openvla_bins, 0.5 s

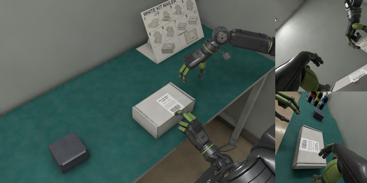R 244 -64 1201, 0 70 71, -97 18 -17, 57, tips 15 11 125, 24 83 126, 6 83 125, -10 40 66, -21 39 59. L 171 118 1057, -60 -25 76, 24 85 48, 62, tips 15 -8 124, 24 -85 125, 6 -85 125, -10 -40 66, -21 -39 60. Base. Camera 989, 0 -70 -71

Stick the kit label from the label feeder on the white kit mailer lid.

135 116 132 128 133 133 152 128 128 128 128 128 128 128 128 128 128 128 128 128 128 128 125 123 117 130 127 129 165 128 128 128 128 128 128 128 128 128 128 128 128 128 128 128 128 128 128
